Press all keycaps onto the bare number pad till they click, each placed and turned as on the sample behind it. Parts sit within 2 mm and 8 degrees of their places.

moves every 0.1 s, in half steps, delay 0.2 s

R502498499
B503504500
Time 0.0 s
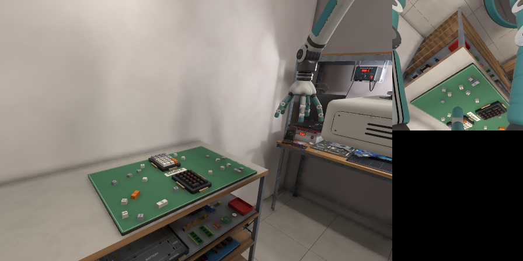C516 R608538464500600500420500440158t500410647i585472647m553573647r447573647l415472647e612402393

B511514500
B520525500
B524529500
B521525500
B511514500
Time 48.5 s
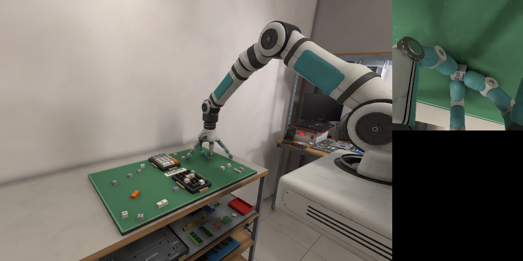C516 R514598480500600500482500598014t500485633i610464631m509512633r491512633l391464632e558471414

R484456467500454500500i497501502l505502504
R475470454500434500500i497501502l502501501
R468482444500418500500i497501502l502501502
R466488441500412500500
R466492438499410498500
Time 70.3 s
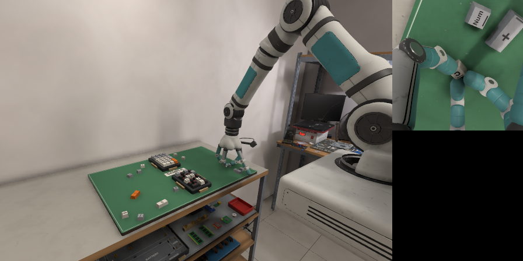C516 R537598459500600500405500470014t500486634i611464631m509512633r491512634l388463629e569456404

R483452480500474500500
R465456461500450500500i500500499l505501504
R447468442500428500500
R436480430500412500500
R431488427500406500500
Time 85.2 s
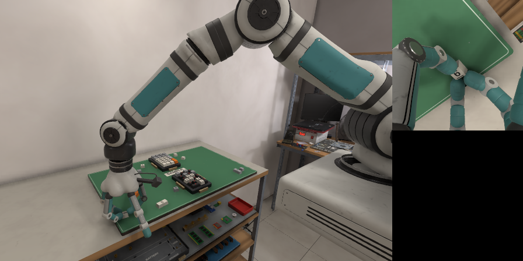C516 R448598369500600500412500452014t500485634i612464630m509512634r491512634l387464629e527470361

R504480499500498500500i496501504m498498498l506502505
R513464511500490500500i496501503r501499499l503501503
R526452523500476500500i495502504
R548454544500456500500t500502498l503501502
R567464563500436500500i496501503l502501501
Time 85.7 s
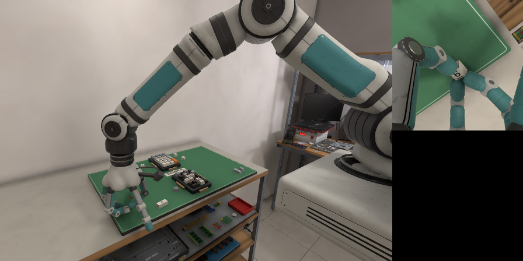C516 R449593371500600500415500447014t500485633i608465634m509513633r491512633l393465634e528468361

R576478573500426500500i496501502
R580488575502422499500l503501502
R583494576502418499500
R584496577500418497500
R583498579499420498500
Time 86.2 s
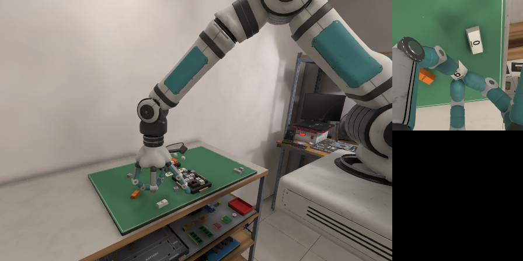C516 R468587389499600500464500407014t500485633i601467638m509513633r491512633l396466636e540456368

R583502579500420500500
R580506575502420499500
R578506572502422499500
R567506560502434499500
R547504542502454499500
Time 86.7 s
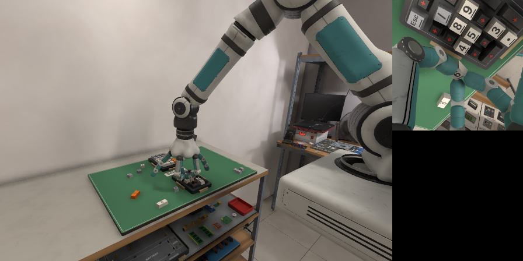C516 R490588410500600500538500408014t500485632i601467638m509513633r491512633l398467638e551451377

R526502523500474500500
R511500509
hold
hold
hold
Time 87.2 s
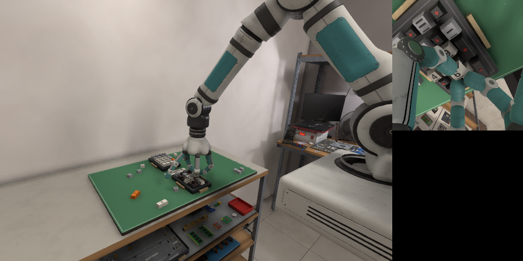C516 R498589419500600499564500423014t500485632i601467638m509513633r491512633l398467638e555450382

R503506498503502500500
R503514498501504502500t500501499m499498498
R502516499t500501500m500499500r501500500
R501512502t500499500m500501500r500501500
R502506499r499501500
Rt500498500m501501500
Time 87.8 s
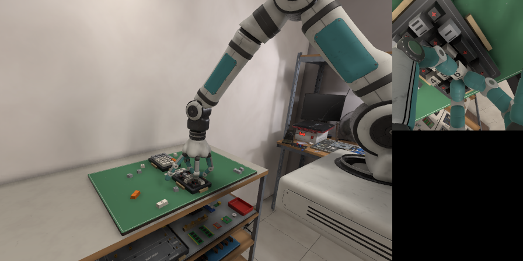C516 R498592418500600500562500422014t500485633i601467638m509513633r491512633l398467638e554451382

Rm501502500r499501500
Rt500497500m502503500r498502500
R504494499499500498500i504499497l496499497
R507490495497500495500i507498495m501501500l493498494
R514490488489500491500i509497493l491497493
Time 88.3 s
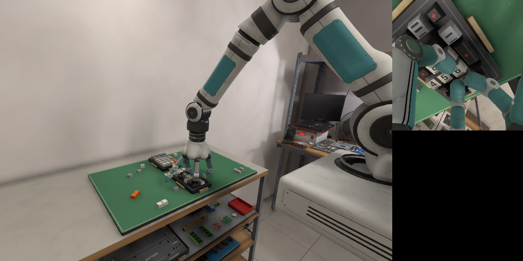C516 R498593418500600500562500422018t500483633i601467638m510514633r490513633l398467638e553451383

R516494481484500487500i508497494l493497494
R514502488489500491500l495498496
R507508495
R504512499i501500499
R503514498
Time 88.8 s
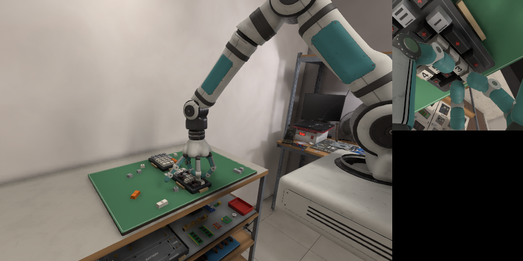C516 R501592415507599491562489422022t500481633i611464630m511516633r489515633l389464631e552452384

R503512498t500498502
Rt500497504
hold
Rt500496505
R505506497t500495506
R505492497
R504480499497502500500t500494507
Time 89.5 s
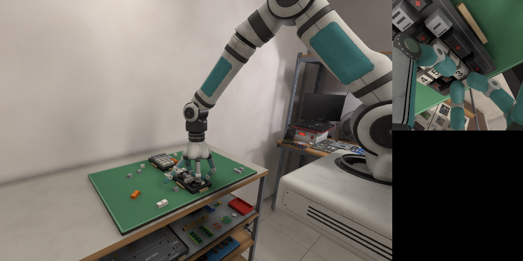C516 R501593415507599492562489422020t500484629i612464629m511516633r489515633l388463629e551453384

R498482514500506500500
R490488531500514500500t500500499
R478490559501526502500t500502497
R466490588504538502500t500503497
R458490606507546503500
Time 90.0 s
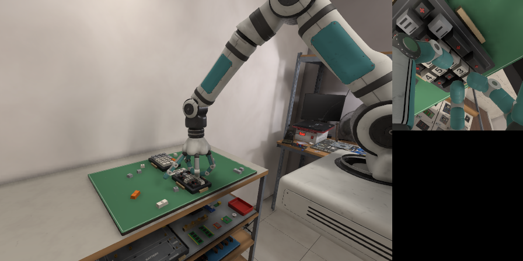C516 R500590417507599491559489420024t500478636i612464629m511516633r489515633l388463629e552453385

R453490614507550503500t500501499
R453492617507552503500
R454496618507552503500
R453502617508550501500
R454504616508550501500
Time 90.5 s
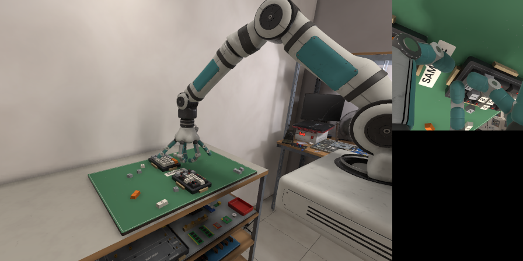C516 R489588443502600493523493403022t500481633i612464629m511516633r489515633l388463629e548464397

R456506604507546500500
R463506593506540501500
R473506568506530501500
R482504544506520501500
R492500520503510500500
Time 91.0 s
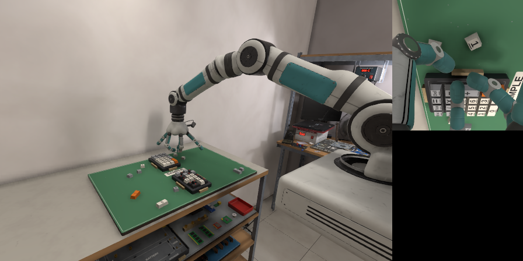C516 R475590477500600498474498403022t500481633i612464629m511516633r489515633l388463629e541487411

R499498506
hold
hold
R504512499
R506526498
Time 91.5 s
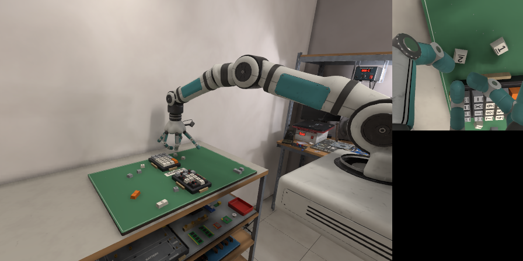C516 R472590483500600500465500406022t500481633i612464629m511516633r489515633l388463629e540495413

R508532497
R506528498
R504518499
R503510500t500502500m499498500r501499500
Rt500505500m497496500r503496500
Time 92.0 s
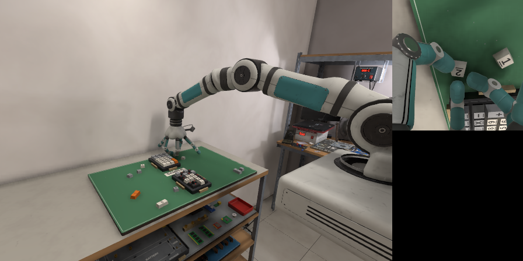C516 R473597483500600500465500406022t500481633i612464629m511516633r489515633l388463629e540498414

Rm497496500
Rt500505500m497495500r503496500
R503498498t500505500m497495500r503496500
Rt500501498m499498498r501499498
Rt500502497i497501503m498498497r502498497l504501503
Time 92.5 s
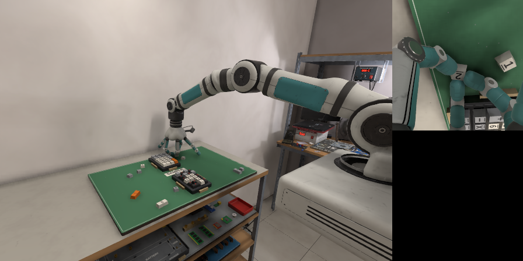C516 R473598483500600500465500406014t500485633i612464629m509512634r491512634l388463629e539499414

R503494498i496501503l505502504
R503480498501502502500i495501504m499498498r502499498l506502505
R508462484501508502500i495502504l505502504
R514450468500518500500
R522454441500532500500i497501503l505502504
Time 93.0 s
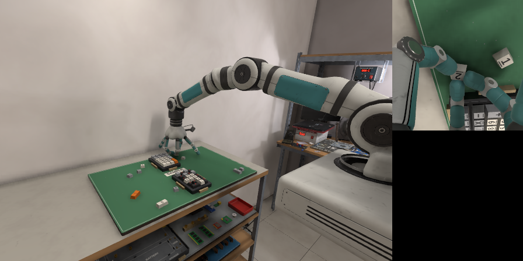C516 R473596482500600501464500407014t500485633i608465633m509512633r491512633l393465634e540497414

R531466416500544500500t500502499i497501503m498498498
R539478396498554501500
R544486383498560501500i496501503
R546492379499564498500
R547496376499566498500
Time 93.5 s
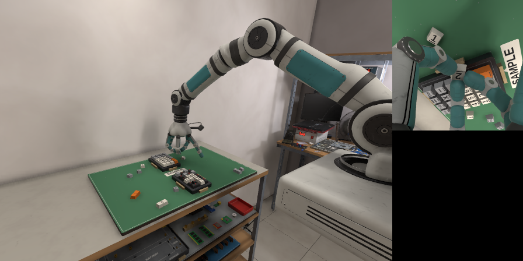C516 R481587461499600501431500427014t500485633i604466636m509512633r491512633l398467638e545473404

R546502374497566500500
R547506376497566500500
R543508384497562500500
R539508396498556501500
R530506422498542501500
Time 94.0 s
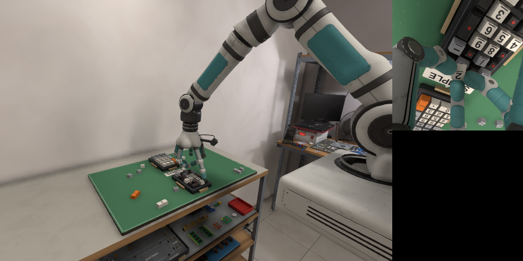C516 R493588427500600501402500481014t500485633i602467638m509512633r491512633l398467638e552454387

R520504449499526498500
R510502476499514498500
hold
hold
hold
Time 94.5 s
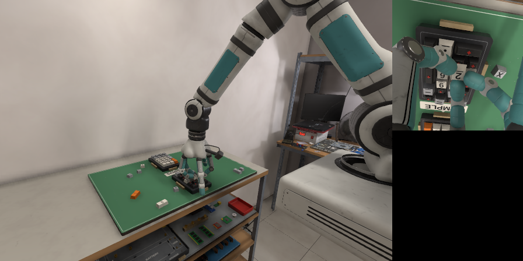C516 R498589412500600501400500510014t500485633i602467638m509512633r491512633l398467638e555448378

R503498498
R503500498
R502508499498502501500r501499500
R501514502498504501500m499499499r500499500
R503514500t500501500m499500500r500499500
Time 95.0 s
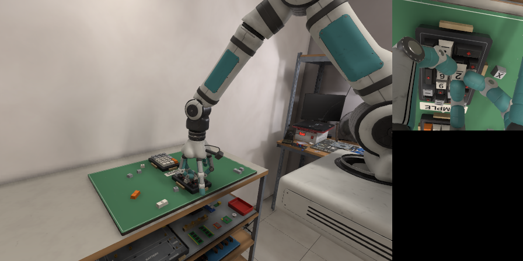C516 R498589412500600501400500510014t500485633i602467638m509512633r491512633l398467638e555448378

R503510500t500499500m501500500r500500499
Rm501501500r500501499
R502500499t500498500r499502500
Rt500498500m501502500r499502500
R502498499t500496500i501500499m502503500r498503500l499500499
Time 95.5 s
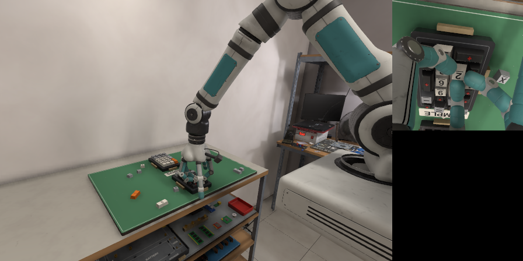C516 R498593412500600500401500511015t500484633i602467638m510513633r491512632l398467638e553450380

R500492500501500502500
R493488500501500509500
R480490502503500518500i505498496l495498496
R478496503502500520500i508498494l493497495
R488504501t500501500i508497494l493497494
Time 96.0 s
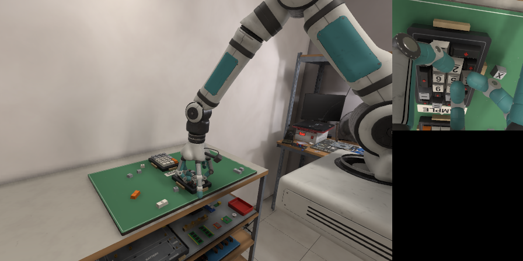C516 R496591412495600501401495511023t500480633i603467637m511515633r489515632l398467637e554449379

R498510501501500504500i506498495m500500499l494498495
R500514500i503499497l496499496
R503514500
Rt500498503
R500508500t500497504i502499498
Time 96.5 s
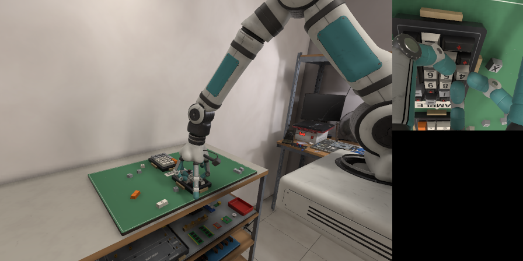C516 R493593412488599502401488511021t500483630i610464632m511515632r489515632l389464630e554449380

Rt500496505i502499498
hold
R500502500t500495506
R500490500t500494507
R496482498
R484484492500502500500t500496504
R461486483500502497500t500500499
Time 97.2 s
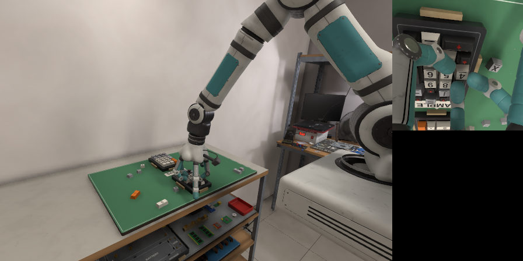C516 R493593412488599502401488511021t500482631i608465634m511515632r489515632l388464629e554449379

R428488470498504494500t500503497
R401490460497508492500
R384494454499508491500t500502498
R382498454499508491500
R387504455498508494500
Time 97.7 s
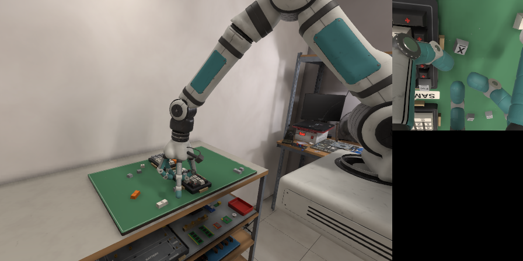C516 R478589407492600501401492515023t500480634i608465634m511515632r489515632l388464629e547453376

R406506461498506494500
R437504474499504496500
R465502485
hold
R499498498
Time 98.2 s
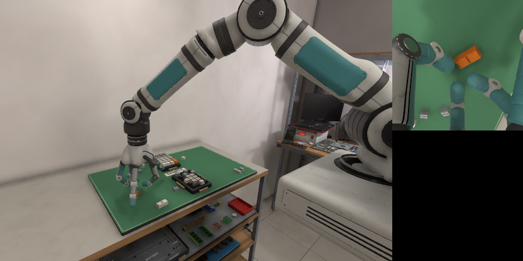C516 R450590396501600500402501521022t500481633i608465634m511515632r489515632l388464629e531468372

hold
hold
R503512498
R502524496
R499530496
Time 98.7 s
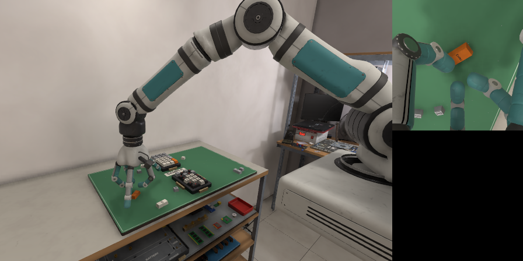C516 R448591395500600500402500521022t500481633i608465634m511515632r489515632l388464629e529470372

R500528497
R503520498
R503510498t500502500i505499495m499499500r501499500
Rt500505500m497496500r503496500
Rt500505500
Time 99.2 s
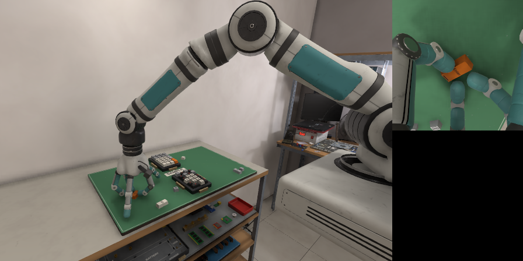C516 R448598394500600500402500521022t500481633i608465634m511515632r489515632l388464629e527473373

R503498500t500505500m497496500r503496500
Rt500501500m500500499r500500499
Rt500502497i503499497m499499498r501498498l502500502
R503498500i501499499l503501503
R503490500t500503498i500499500m499497499r501497499l504501504
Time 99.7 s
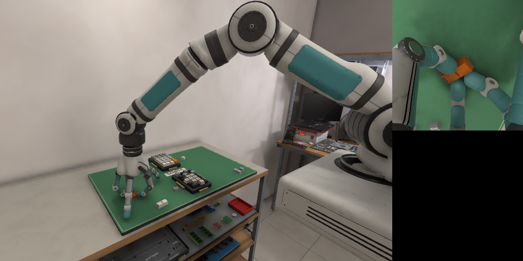C516 R448598394500600500402500521016t500485634i608465633m509513633r491513633l388464629e527474373

R504480499500502500500i499500500l506502505
R512464504500512500500l506502505
R526450509498526501500
R546450516498548501500i496502503r501497498l505502503
R566462524498568501500
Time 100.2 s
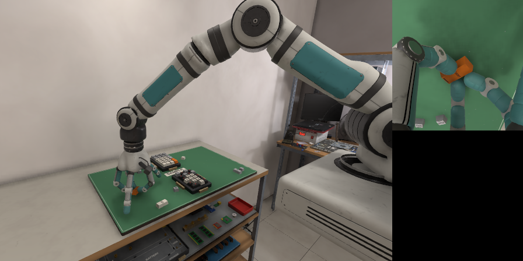C516 R450593395500600500404500528015t500485633i606465635m509513633r491513633l394466635e528471372

R580476529498582501500
R586484532498590501500
R589490532498594501500
R589494532498596501500
R589498532498594501500
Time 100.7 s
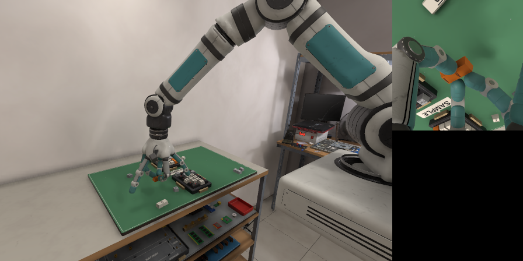C516 R469586402498600499446499584015t500485633i602467638m509513633r491513633l399467638e541457374

R589502532498594501500
R588504531501594502500
R588506531501594502500
R582506530501588502500
R573506527501576502500
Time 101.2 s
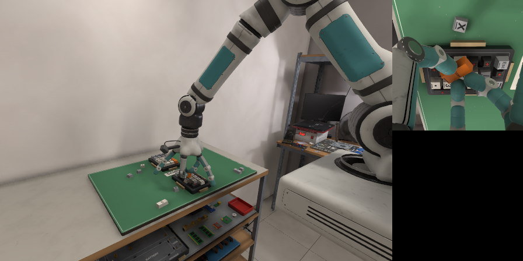C516 R492587411496600501532500595015t500485633i602467638m509513633r491513633l399467638e554449377

R553504516500556500500
R534502510502534499500
R516500506502516499500
hold
hold
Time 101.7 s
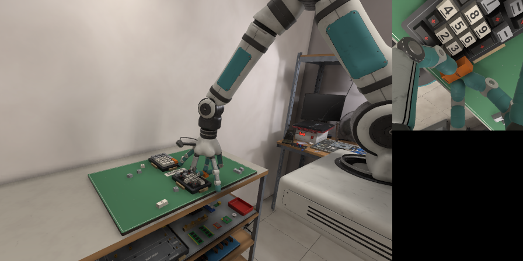C516 R507588416496600504577500564015t500485633i602467638m509513633r491513633l399467638e561445379

hold
R502510499
R502520499500502500500t500502499m500498499
R502520499t500501500m500499500r500499500
R502514499t500499500m500501500r500501500
R503506500r499501500
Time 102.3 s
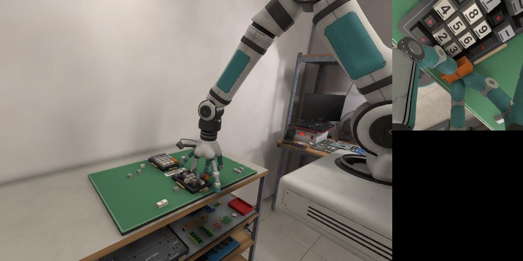C516 R507590417497600504577500564015t500485633i602467638m509513633r491513633l399467638e559446380

R503502500t500498500m501501500
Rt500498500m501502500r499502500
Rt500496500m502503500r498503500
R503494500502500499500t500496501m502502500
R507488503501500494500t500496501
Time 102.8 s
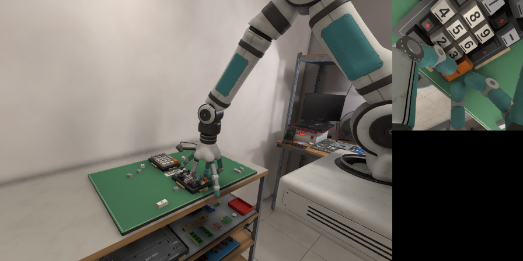C516 R507593417497600504578500563017t500484633i602467638m510514633r490514633l399467638e558447381

R514488510504500485500i503499498r499500500l497499498
R520494515507500478500t500500499i507498495l494498496
R514502510506500484500i508497494l493498495
R507508503i507497494l494498495
R504512499t500501500r501499499l495498496
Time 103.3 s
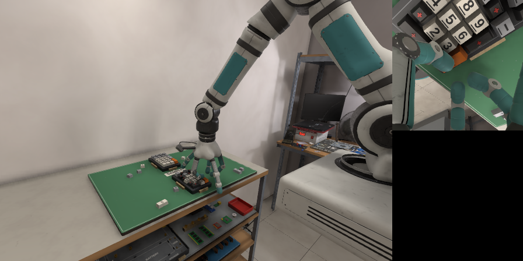C516 R509591418505600506577493563024t500480633i603467637m511516633r489516633l397467637e557448380

R504514499i502499498l496498497
R504512499i502499498
R506510501t500499504
Rt500498504i502500498
Rt500497505i501500499
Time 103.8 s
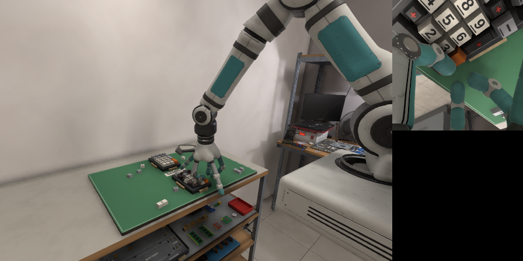C516 R510593419509599508577488563021t500483630i611464631m511516633r489515633l388463630e555449381

Rt500496505
Rt500496506i502499498
R507506503t500495506
R507494503t500495507
R505484504t500495507i501500499
R498484514500502500500t500496505
R486488529498504501500t500499501
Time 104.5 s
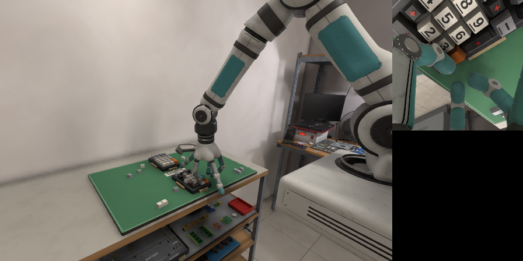C516 R510592419509599508577488563022t500481633i613463629m511516633r489515632l388463630e556449381

R473490558498508504500t500502496m500499499l499500499
R461488584498512504500
R452488602496514505500i502499498
R447492611496516508500t500501499
R444498615496516508500
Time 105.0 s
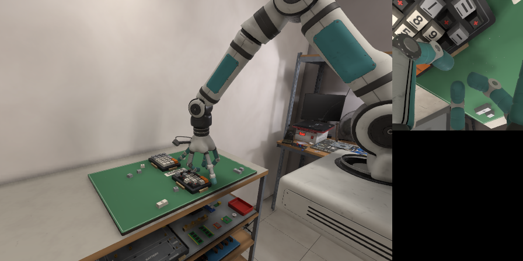C516 R504589431508600506581490558023t500480634i611464631m511515633r489515632l388463630e555452386

R446502614497516507500i501500499
R450506606497514507500
R457508594499512506500
R470506568501510504500
R482502540501506504500i502499498
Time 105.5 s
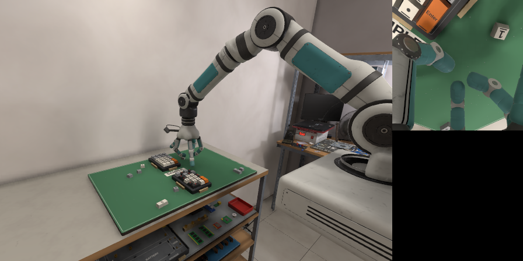C516 R489589462503600500589498546022t500481633i612464630m511515632r489515632l387463629e548469403

R493500517
R499498506
R503498500501500502500i501500499
hold
R502500499
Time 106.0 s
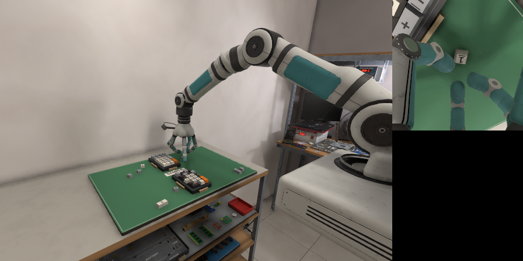C516 R483591472500600500591500542022t500481633i613463629m511515632r489515632l387463629e545478408

R501512502
R501526504
R501530504i502499498
R501526502
R503520500
